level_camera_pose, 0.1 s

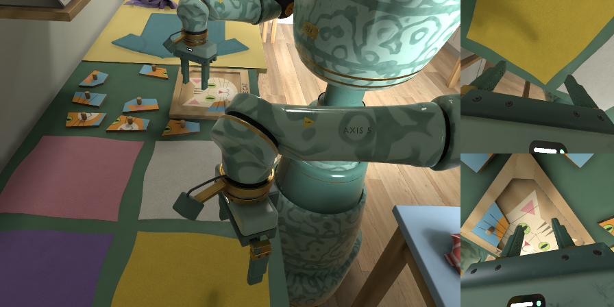R -75 489 884, 0 100 0, -87 0 49, 52. L 37 443 313, 1 100 0, -35 1 94, 110. Base. Camera 1307, 3 65 76, 100 -5 0
R481622471500600500413500549052 L509611328501600500465501594110 B500500500

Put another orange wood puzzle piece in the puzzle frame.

R475623474500600500406500535052
